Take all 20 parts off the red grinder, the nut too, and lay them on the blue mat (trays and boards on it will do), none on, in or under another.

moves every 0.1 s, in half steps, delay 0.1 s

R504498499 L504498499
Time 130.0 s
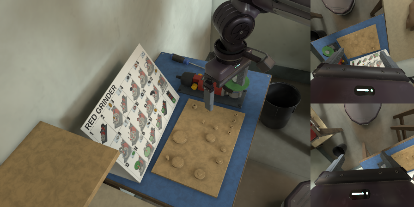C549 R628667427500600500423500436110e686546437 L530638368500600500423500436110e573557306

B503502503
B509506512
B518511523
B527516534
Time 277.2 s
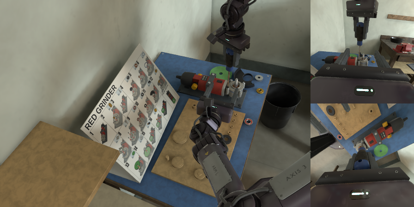C549 R550674440504600503432501573032e600569475 L540678414543500590590500457075e527633287

R502504500500386500500e500500500
R502504500500384500500e501512506
R502504500500384500500
R502504500498394500500
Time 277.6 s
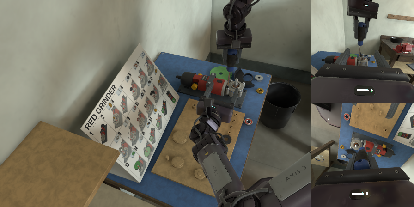C549 R550674440500600505401500484032e602569476 L540678414543500590590500457075e527633287

R502504500500434500500
R502504500500476500500
hold
hold
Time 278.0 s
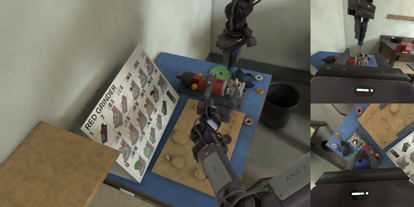C549 R549674440498600505410500456032e602568476 L540678414543500590590500457075e527633287

R504498499500526500500
R504490499500556500500
R504490499500586500500
R504494499500606500500e492512500
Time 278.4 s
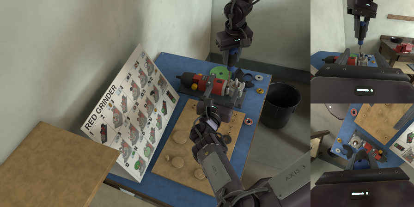C549 R550673440500600505400500494032e602569477 L540678414543500590590500457075e527633286

R504498499500616500500
R503498497500616500500
R503500497500616500500
R502498500500618500500e499516504
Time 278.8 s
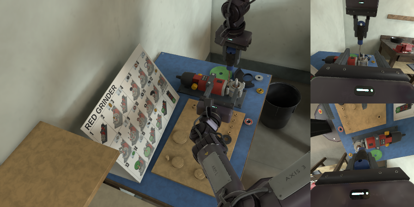C549 R550673440504600502432501573032e602574478 L540678414543500590590500457075e527633286

R502498500500618500500
R503498497500616500500
R503498497502616500500e503506503
R501498498502616500500e502496500
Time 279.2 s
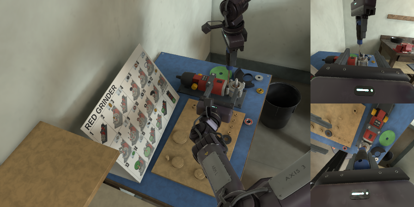C549 R550673440505600498515501599032e604576480 L540678414543500590590500457075e527633286

R501498496500618500500
R501498496500618500500
R501500498500616500500e510514508
R502500500500616500500
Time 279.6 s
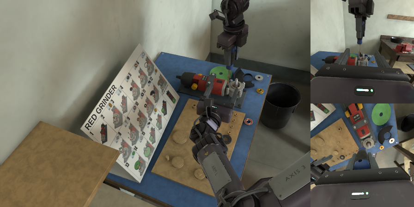C549 R550673439502600495586501551032e607579481 L540678414543500590590500457075e527633286

R500498500502618500500e508508506
R501498498502618500500e502498501
R500498498500616500500
R500498500500618500500e503512503
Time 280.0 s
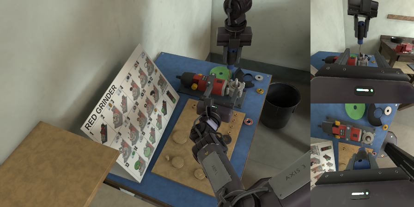C549 R550673440498600495594500465032e609580483 L540678414543500590590500457075e527633286

R500498500500618500500e500506502
R502500500500610500500e492490494
R502502500500582500500
R501504498500550500500
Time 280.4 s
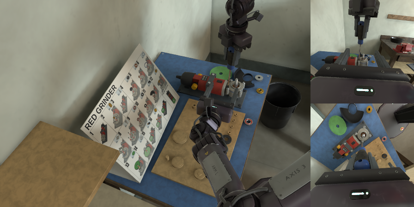C549 R549673440495600498541500409032e609580483 L540678414543500590590500457075e527633286

R502506500500524500500
R502508500500500500500
R504506499500452500500e495494497
R504506499500406500500
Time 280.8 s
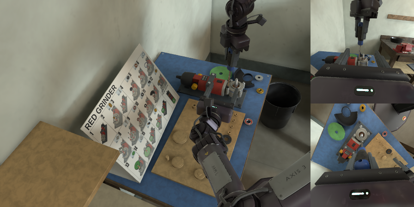C549 R549674440495600498545500411032e608580483 L540678414543500590590500457075e527633287

R504506499500386500500
R504506499500382500500e490486492
R504506499500382500500
R504506499500384502500
